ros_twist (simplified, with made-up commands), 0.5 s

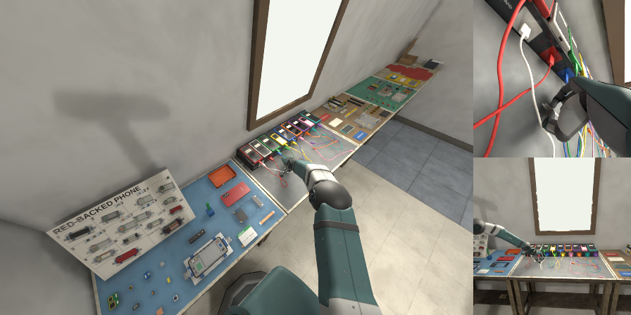R 612 506 6, 29 -12 -95, 42 91 2, 0, tips 18 36 105, 18 57 109, 6 44 63. Base. Head 52 50. Camera -13 234 825, 40 51 -77, 79 -62 0

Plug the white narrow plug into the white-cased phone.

twist: {linear: {x: -0.002, y: 0.011, z: -0.004}, angular: {x: 0.24, y: 0.39, z: -0.54}}
gripper: {position: 0.001}
thumb: {thumb_x: 0.000, thumb_y: 0.000, thumb_z: 0.000}
index: {index_x: 0.000, index_y: 0.000, index_z: 0.000}
middle: {middle_x: 0.000, middle_y: 0.000, middle_z: 0.000}
cmd_vel: {linear: {x: 0.000, y: 0.000}, angular: {z: 0.000}}
head: {pan: 0.00, tilt: 0.00}
